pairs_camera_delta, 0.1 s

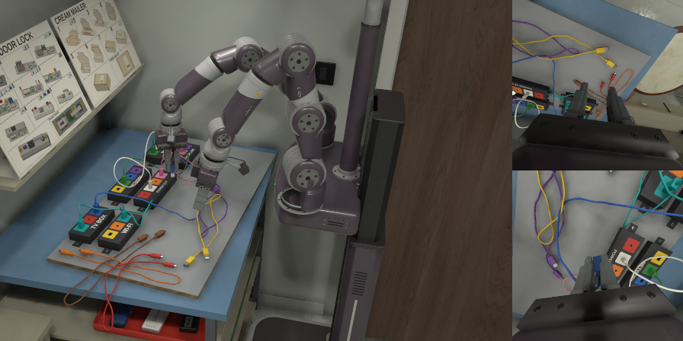R -271 -13 1813, -4 89 45, -95 11 -30, 15. L -154 85 1552, -29 81 50, -9 50 -86, 36. Base. Camera 1074, 6 -86 -51

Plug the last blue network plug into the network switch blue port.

R: position x=-12 y=-9 z=+7 rotation rx=+5.6 ry=-7.4 rz=-1.6 grip=-5 | L: position x=+0 y=+0 z=+0 | base forward=+0 left=+0 turn_left=+0.0
